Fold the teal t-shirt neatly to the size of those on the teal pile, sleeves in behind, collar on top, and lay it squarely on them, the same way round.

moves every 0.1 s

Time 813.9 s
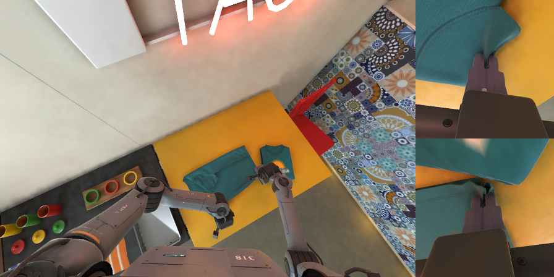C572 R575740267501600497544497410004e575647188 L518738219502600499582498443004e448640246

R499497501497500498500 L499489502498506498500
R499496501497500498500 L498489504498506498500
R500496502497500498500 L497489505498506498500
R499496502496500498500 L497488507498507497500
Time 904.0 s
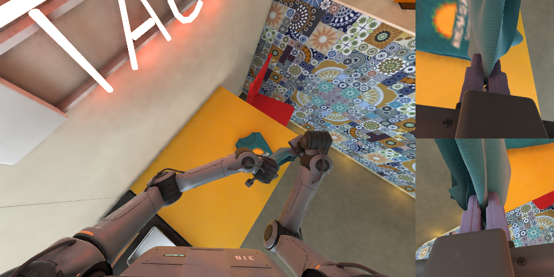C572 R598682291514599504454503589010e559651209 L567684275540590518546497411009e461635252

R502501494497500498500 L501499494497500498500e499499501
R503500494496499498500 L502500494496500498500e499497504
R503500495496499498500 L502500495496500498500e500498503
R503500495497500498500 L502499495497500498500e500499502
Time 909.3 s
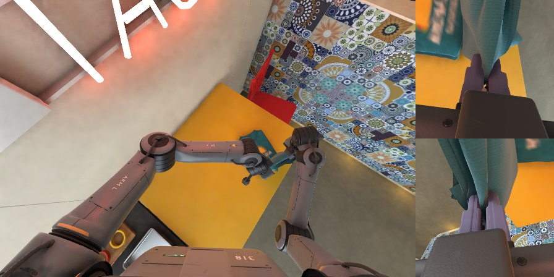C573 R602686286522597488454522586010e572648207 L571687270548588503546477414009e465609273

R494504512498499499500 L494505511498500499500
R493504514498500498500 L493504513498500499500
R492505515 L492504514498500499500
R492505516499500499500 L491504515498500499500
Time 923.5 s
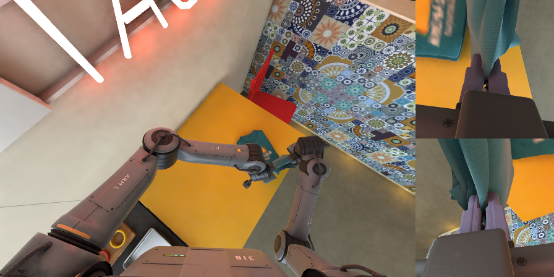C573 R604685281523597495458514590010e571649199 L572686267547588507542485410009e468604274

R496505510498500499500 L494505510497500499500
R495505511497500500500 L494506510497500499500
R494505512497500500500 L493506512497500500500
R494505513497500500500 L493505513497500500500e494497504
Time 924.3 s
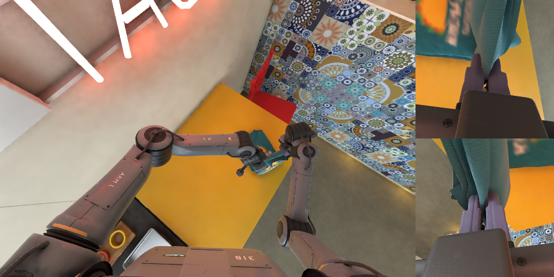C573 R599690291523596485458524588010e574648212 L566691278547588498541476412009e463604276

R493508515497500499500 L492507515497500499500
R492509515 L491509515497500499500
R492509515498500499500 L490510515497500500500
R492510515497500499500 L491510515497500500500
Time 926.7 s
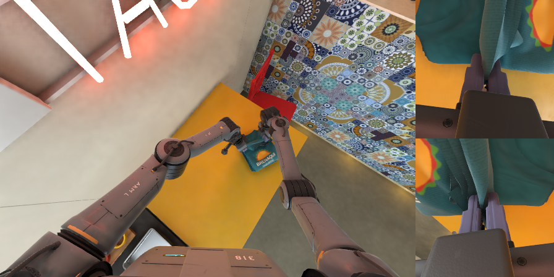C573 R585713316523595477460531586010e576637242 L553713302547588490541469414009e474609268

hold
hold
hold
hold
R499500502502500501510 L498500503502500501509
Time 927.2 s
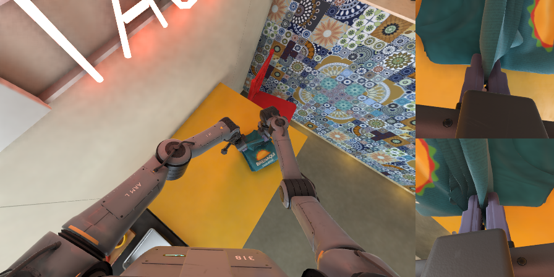C573 R585713317523595477460531586010e576637243 L553714303547588490541469414009e475609267

R499499504504500502514 L497499504504500502515
R498499504505500502500 L497499504504500502500
R499500503505500502520 L497499504504500502519
R499500503504500502500 L499499503505500502500
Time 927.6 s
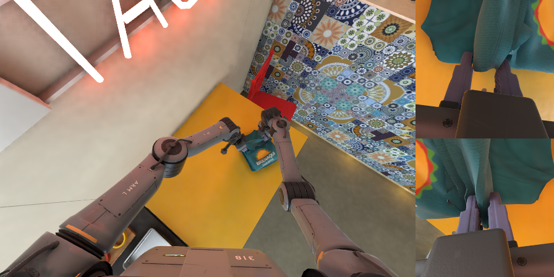C573 R584713318520597483459524588021e576638240 L552714304544590495541475412030e472609269

R499500503504500502515 L499499503505500502506
R498500502505499503500 L499500503504500502500
R498501501505499503506 L499500502504500502506
R499501502505500502500 L500500501505500502500
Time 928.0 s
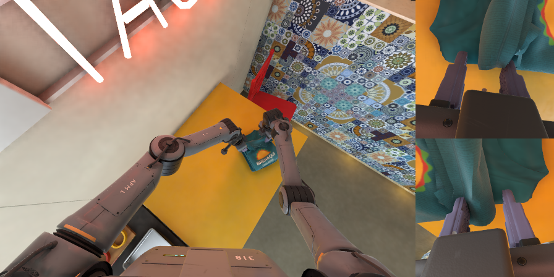C573 R584713319516598489458517589042e576640237 L551714305541591501542482411042e470609270

R498500503505500502506 L498500503505500502506
R498500503504500502500 L498500503504500502500
R499500503504500502504 L498501502504500502504
R499501502505500502500 L499501502505500503500e501496501
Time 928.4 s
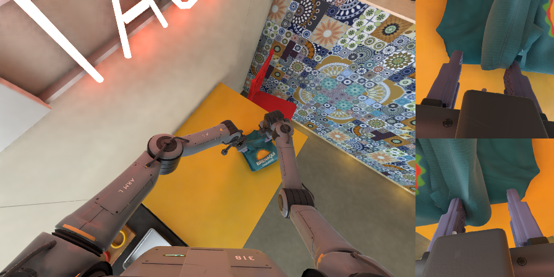C573 R583713321513599497457508590052e576641234 L551714307538592508543491410052e469609271

R499501500505500502500 L499501502505500503500
R499501500505500502500 L500500501505500502500
R500501500504500502500 L500500501504500502500
L499500500502500501500
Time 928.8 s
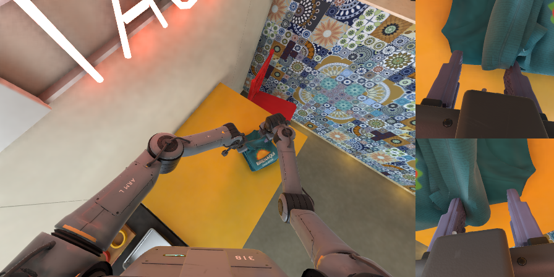C573 R583713321511599503457502590052e575643231 L550714307535593514543498410052e469608271

R500500500501500501500 L500500499
hold
hold
R500501500
hold
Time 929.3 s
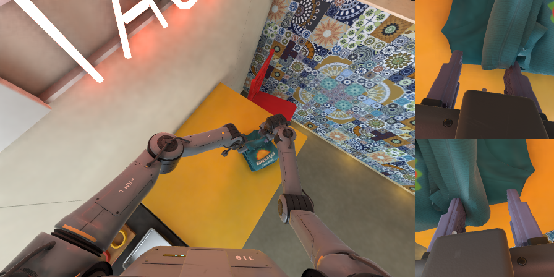C573 R583713321509599505457500590052e575643230 L550714307534593515543499410052e469608271

hold
R500499500500500500503 L500499500500500500503
R500495500500500500503 L500496500501500500500
R499491500501499501505 L500491501502499499505
R499487500502499502500 L501488501503499499500
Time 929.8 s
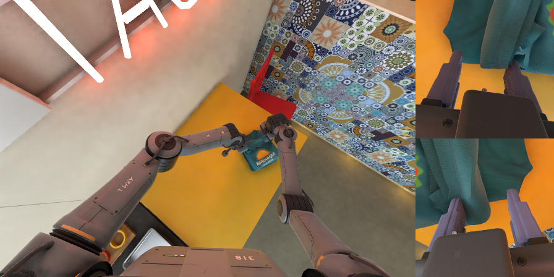C573 R583711321509599505456499590052e575643230 L550712307535592517543500410052e467607273

R500486500502499501508 L501486500503499499509
R501485500501498501500 L502486500503498498500
R500485500501498502509 L502486500503498498504
R499488500502498502500 L502489499504498499500
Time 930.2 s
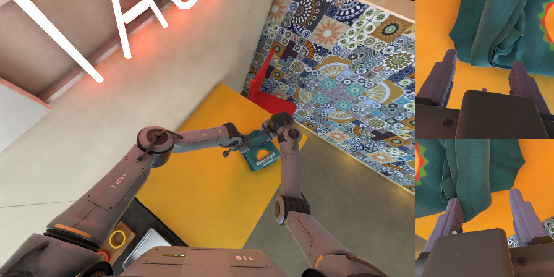C573 R583705321507599508455496589058e572644228 L551707307536591522545503411065e462605276

R500492499502498502507 L504491499504498499506
R501496499503499502500 L505495499504499499500
R500498499504500502507 L505498499504500501507
R500500496504500502500 L506499498504500502500
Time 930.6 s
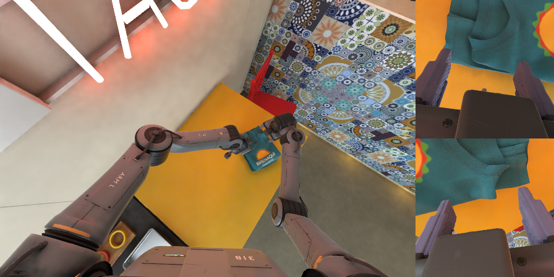C573 R583702320503599513453490588078e570645225 L553703307536589529547509412078e462604276

R501500494504500502506 L508499497505500502506e512497497
R500500492504500502500 L510500496505500502500
R500499492504500502505 L511500496504500502505
R500500491504500502500 L511500496503500502500
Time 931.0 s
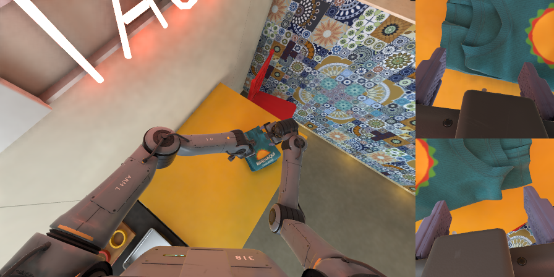C573 R583702317500598519454483587089e567647220 L557703305533588535547516413089e468604274

R500500492504500502503e489504487 L510499497503500502503
R500500492503500502500 L510499497503500502500
R500500493502500501500 L508500497503500502500
L505500498
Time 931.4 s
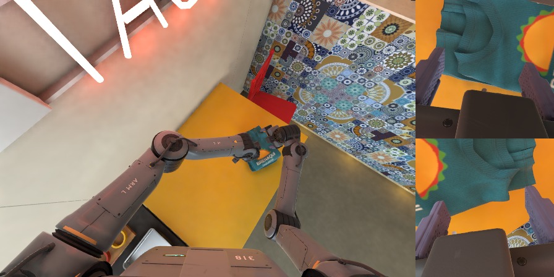C573 R583702314497597524454478586092e564648215 L561703304531587539546522414092e473604271

R501500499
hold
hold
R500500501499500500494 L500501500499500499494
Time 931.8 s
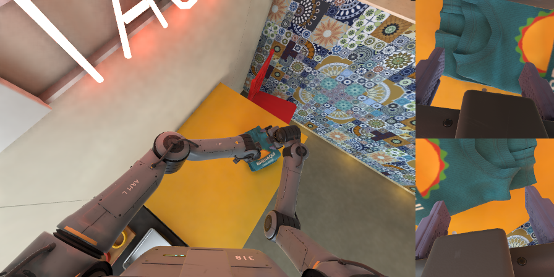C573 R583702313497597524454478586092e564648215 L561703304531587539546522414092e474605271

R500501502 L499502500498500499500
R500501503498500499500 L498502501497500499500
R501501502497500498500 L499503500497500499500
R502501502497500498500 L499504500497500498500
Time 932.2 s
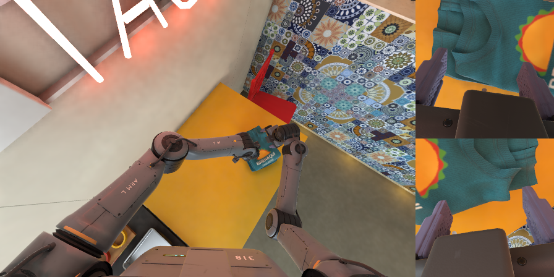C573 R583702314499598521454481587086e565648216 L561704304532588535546518413086e473605271

R502503502496500498494 L499504500496500498494
R500504502496500498500 L498504501496500499500
R500504503496500498494 L498505501496500499494
R501505502496500498500 L498506500496500498500
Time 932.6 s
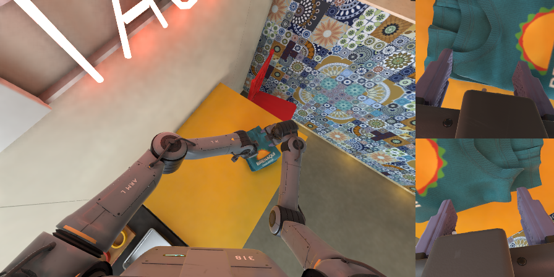C573 R583704315501599516453487587074e568647220 L560705304534589531547513413074e472606271

R501506502496500498494 L498506500496500498494
R501506502497500498500 L498507500496500498500
R501506501497500498494 L499507500496500498494
R501508500 L499507500
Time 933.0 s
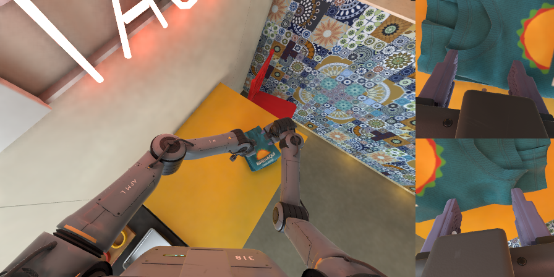C573 R584707316505599509453494588062e571646223 L560709304537590525547505412062e471608270

R500509501499500500494 L499507500500500500494
R501510501 L499508500
R501510502500500500494 L499508500500500500494
R500511501 L499508501
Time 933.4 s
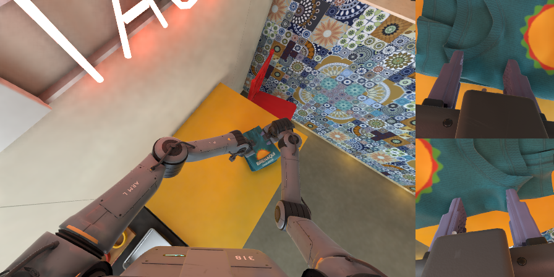C573 R584711317505600508453495588050e573645224 L559712304537590525547505412050e472610268

R499511501501500500494 L500507501500500500494
R499510500 L500507500
R500508500500500500494 L500506499500500500494
R500505501 L498503501
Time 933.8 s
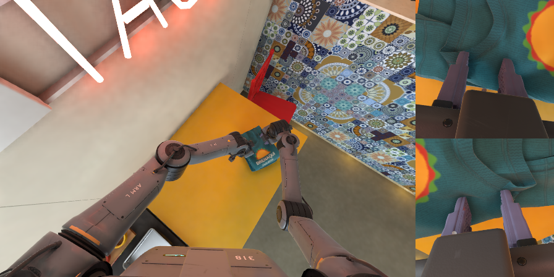C573 R584715317505599509453494588038e574645224 L559715304537590525547505412038e474611266

R500501503500500500494 L498501502500500500494
R499500503 L497500503
R499500504500500500497 L497500503500500500497
R499500504 L496500503
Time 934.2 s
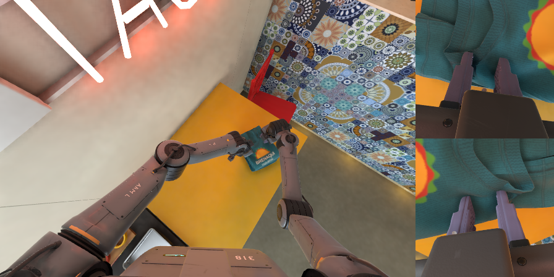C573 R584716318505599509453495588029e575645226 L558715305537590524547505412029e473611267

R499500505 L496500503
R499500505 L497501503
R499500504 L497501503
R500500503 L497500503
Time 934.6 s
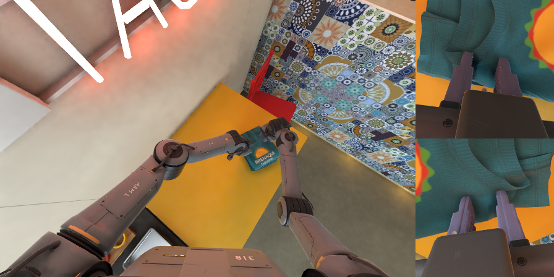C573 R584716320505599509453495588029e575644228 L557715306537590524547504412029e472611267

R500500503 L497500503
hold
hold
hold
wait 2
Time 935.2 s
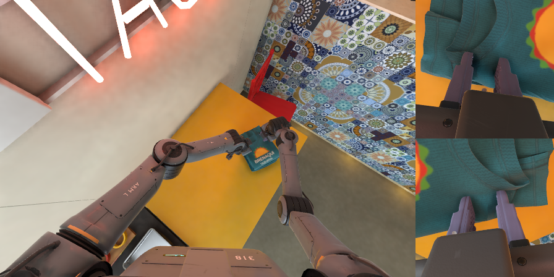C573 R584716321505599509453495588029e575644229 L556715307537590524547505412029e472611268

R499500501 L498500500
R499500502 L498500501
R500500504 L497501502
R500500504 L497501502
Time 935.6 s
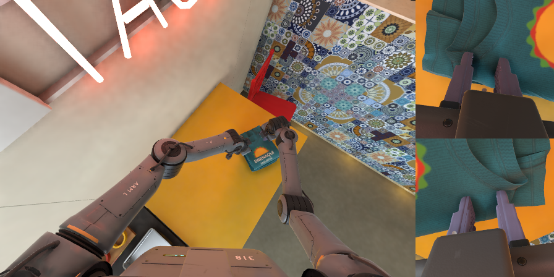C573 R584716322505599509453495588029e575643229 L556715307537590524547505412029e471611268

R500500504 L496500502
R500500504 L496500501
R500500504 L497500501
L498500501
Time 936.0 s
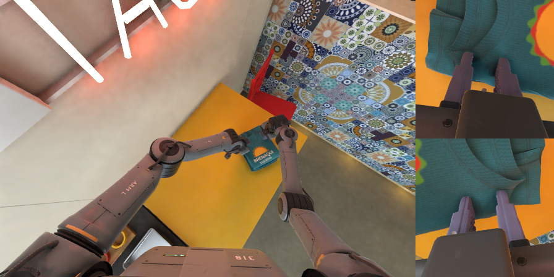C573 R584716323505599509453495588029e575643231 L554715308537590525547505412029e469611269

R500500501
hold
hold
hold
R500497500 L499498500
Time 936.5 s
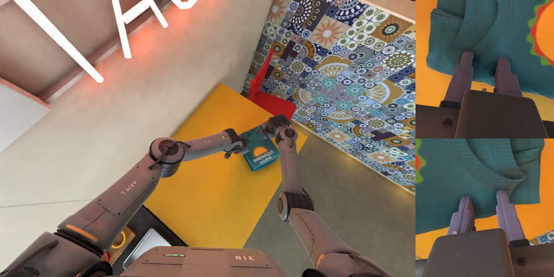C573 R584716324505599509453495588029e575643232 L554715308537590524547505412029e469611269

R500494500 L499494500
R499492501 L498491500
R500490500 L499490499
R501488500 L499489499
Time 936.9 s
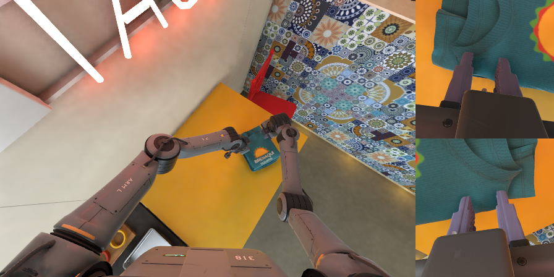C573 R584711324505599509453494588029e575643231 L553711308537590525547505412029e466609271

R501488500 L499489499
R500488500 L499489500
R500488500 L499488500
R500489500 L499489499
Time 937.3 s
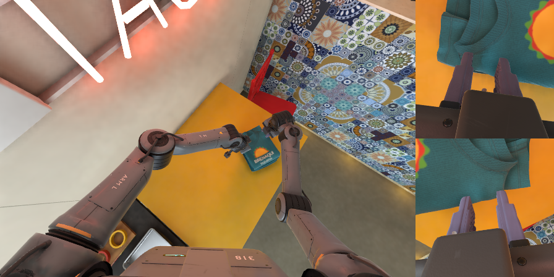C573 R584706324505599509453494588029e573643230 L553706308537590525547505412029e463607274

R499490500 L499490499
R500491500 L499491499e498493505
R501493500 L499493500
R501496501
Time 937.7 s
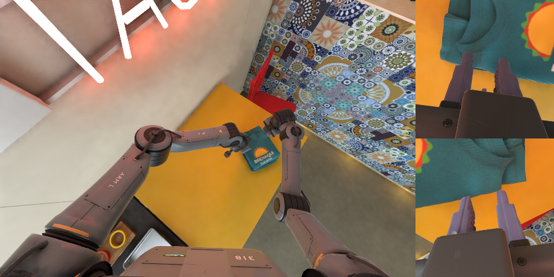C573 R584703324505599509453494588029e572643230 L552703307537590525547505412029e461605276

R500499500
hold
hold
R500495501500500500507 L500494500500500500507
R501489501500500500516 L500488500500500500516
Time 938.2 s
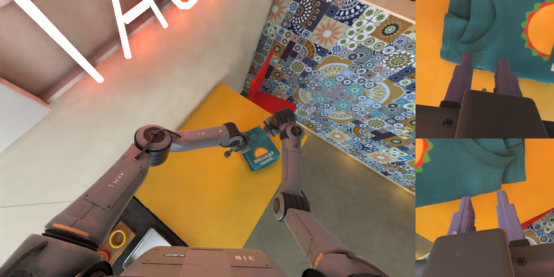C573 R584702324505599509453495588029e572643231 L552703307537590524547505412029e461604277

R502485501 L499485501
R504483499500500500528 L499484501500500500527
R504482497 L498483501
R506482496500500500519 L497483503500500500515
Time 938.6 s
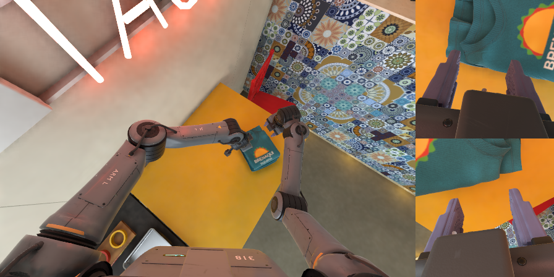C573 R585694323505599509453494588057e569644231 L552695308537590525547505412057e458601279

R509483493 L497483503
R511483489499500500514 L497484503500500500514
R513484485 L495486503e494488507
R514486485500500500509 L494488504500500500509e495490506
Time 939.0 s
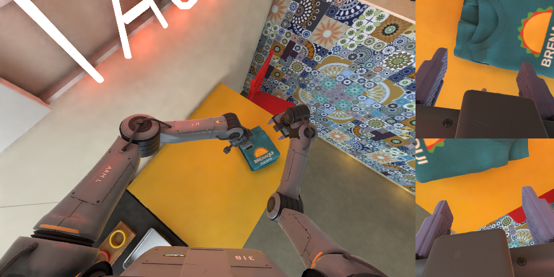C573 R590687319505599509453494588085e566644230 L550688309537590525547505412085e455597282

R514489485 L495490504
R512491487 L496492503
R507495493
R502498498
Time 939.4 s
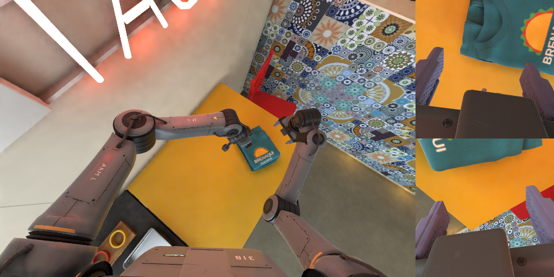C573 R595683314505599509453494588094e563645228 L548684311537590525547505412094e453595283

hold
R500500500
B499500500
B492500500
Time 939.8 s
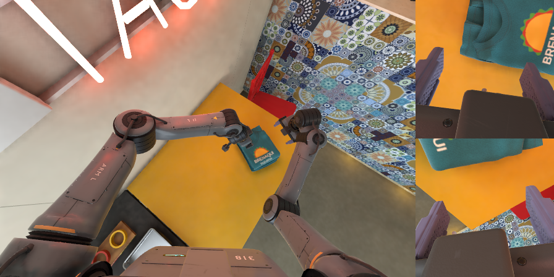C573 R595682314505599509453494588094e563645228 L548684311537590525547505412094e453595283

B480500500
B467500500
L500501496 B455500500
B446500500
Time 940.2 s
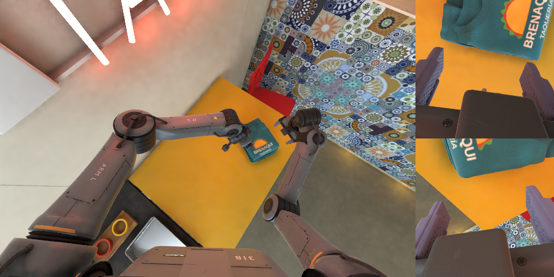C571 R594682313505599509453494588094e563644230 L548683310537590525547505412094e452594285

B441500500
B440500500
B443500500
B449500500
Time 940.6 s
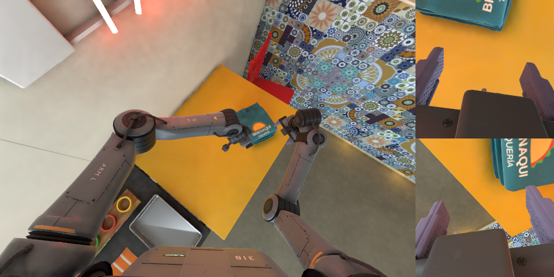C572 R594683314505599509453495588094e562646232 L547685311537590525547505412094e452596287

B458500500
B470500500
B484500500
hold
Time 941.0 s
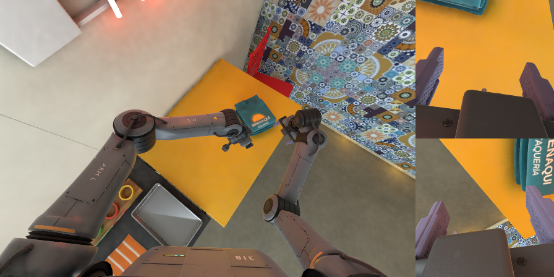C571 R590681317505599509452495588094e559643232 L543683314537590525548505412094e448593287

hold
hold
hold
hold
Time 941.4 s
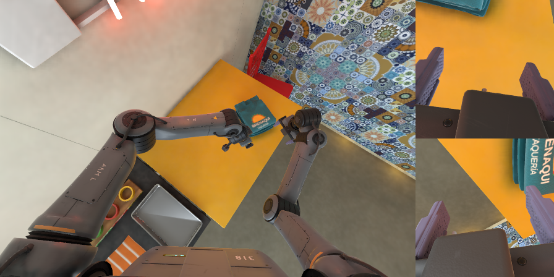C571 R590681318505599509452494588094e559643232 L543683314537590525548505412094e448593286

hold
hold
hold
hold
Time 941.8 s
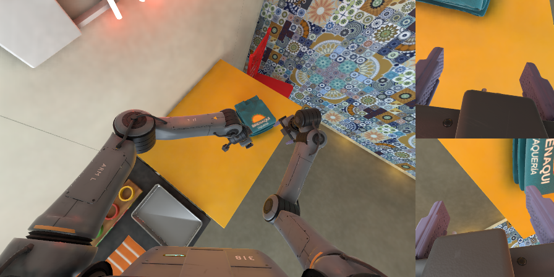C571 R590681318505599509452494588094e559644232 L543683314537590525548505412094e448593286

hold
hold
hold
hold
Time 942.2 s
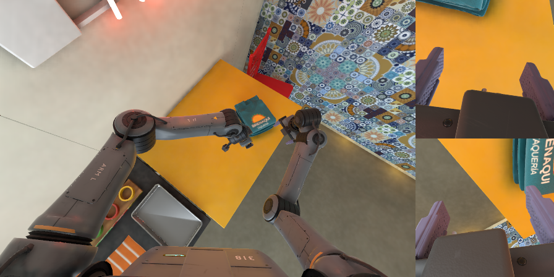C571 R590681318505599509452494588094e559644232 L543683314537590525548505412094e448593286

done
